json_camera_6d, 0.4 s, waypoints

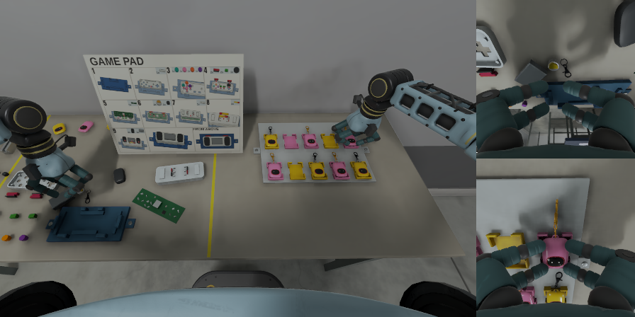R 365 -54 675, 0 56 83, 100 -1 1, 22, tips 18 -19 107, 19 19 107, -19 18 107, -19 -18 107. L -440 92 533, -2 80 59, 100 4 -3, 17, tips 19 17 109, 19 -17 109, -19 -16 110, -19 17 109. Base. Head 0 56. Camera 1317, 0 -56 -83
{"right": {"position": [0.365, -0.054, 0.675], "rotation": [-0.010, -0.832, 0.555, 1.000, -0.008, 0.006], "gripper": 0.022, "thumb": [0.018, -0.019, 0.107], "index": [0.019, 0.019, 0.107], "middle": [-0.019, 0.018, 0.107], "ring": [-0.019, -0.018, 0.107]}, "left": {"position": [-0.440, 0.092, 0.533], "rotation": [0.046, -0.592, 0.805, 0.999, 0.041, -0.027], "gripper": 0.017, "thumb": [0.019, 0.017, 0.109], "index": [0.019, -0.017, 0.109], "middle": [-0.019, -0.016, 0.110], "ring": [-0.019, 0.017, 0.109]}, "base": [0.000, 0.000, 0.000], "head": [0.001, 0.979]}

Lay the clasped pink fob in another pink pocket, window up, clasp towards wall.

{"right": {"position": [0.365, -0.055, 0.673], "rotation": [-0.010, -0.832, 0.555, 1.000, -0.008, 0.007], "gripper": 0.021, "thumb": [0.018, -0.020, 0.107], "index": [0.019, 0.020, 0.107], "middle": [-0.019, 0.019, 0.107], "ring": [-0.019, -0.019, 0.107]}, "left": {"position": [-0.442, 0.089, 0.534], "rotation": [0.126, -0.577, 0.807, 0.990, 0.121, -0.069], "gripper": 0.018, "thumb": [0.019, 0.017, 0.109], "index": [0.019, -0.017, 0.109], "middle": [-0.019, -0.016, 0.109], "ring": [-0.019, 0.016, 0.109]}, "base": [0.000, 0.000, 0.000], "head": [-0.016, 0.970]}
